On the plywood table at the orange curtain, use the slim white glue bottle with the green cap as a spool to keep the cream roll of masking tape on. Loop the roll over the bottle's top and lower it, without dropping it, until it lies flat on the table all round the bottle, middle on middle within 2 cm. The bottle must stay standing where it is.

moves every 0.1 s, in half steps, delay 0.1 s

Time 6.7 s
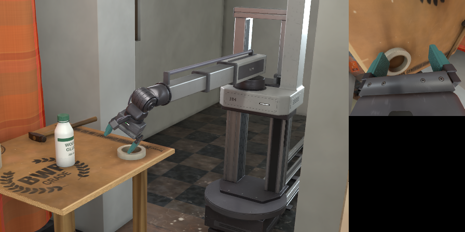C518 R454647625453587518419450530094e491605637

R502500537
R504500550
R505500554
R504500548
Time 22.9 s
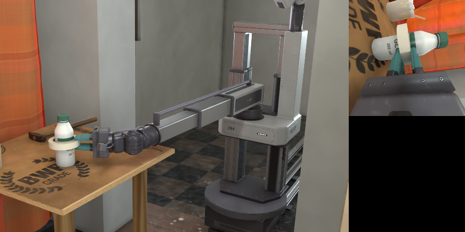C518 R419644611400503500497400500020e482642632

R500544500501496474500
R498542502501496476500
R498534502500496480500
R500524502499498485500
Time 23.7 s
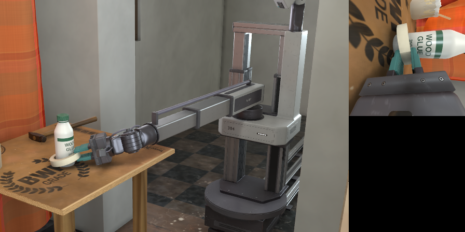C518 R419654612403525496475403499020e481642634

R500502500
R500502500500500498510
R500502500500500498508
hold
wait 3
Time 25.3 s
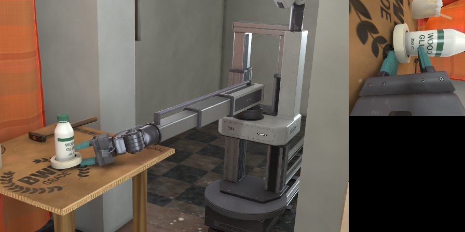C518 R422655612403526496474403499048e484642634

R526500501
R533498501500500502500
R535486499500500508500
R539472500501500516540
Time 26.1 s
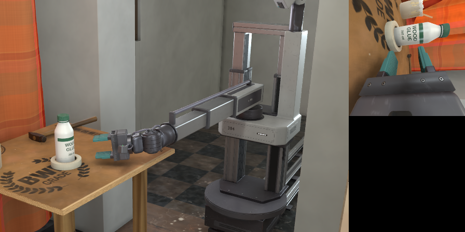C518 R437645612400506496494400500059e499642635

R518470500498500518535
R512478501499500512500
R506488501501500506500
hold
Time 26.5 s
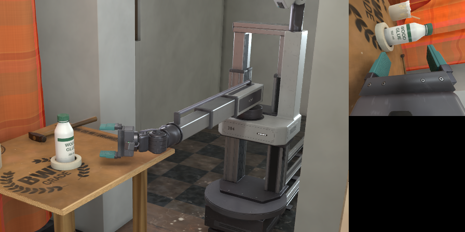C518 R440641612400497496503400500094e502642635

hold
hold
hold
hold
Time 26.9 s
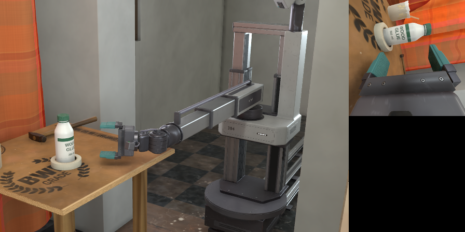C518 R440641612400497496503400500094e501642635

hold
hold
hold
hold
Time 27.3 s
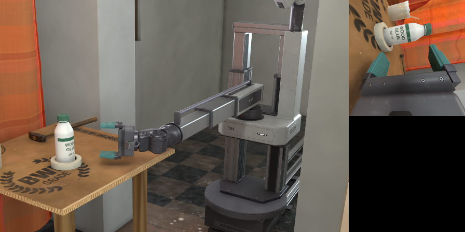C518 R440641612400497496503400500094e501642635

done
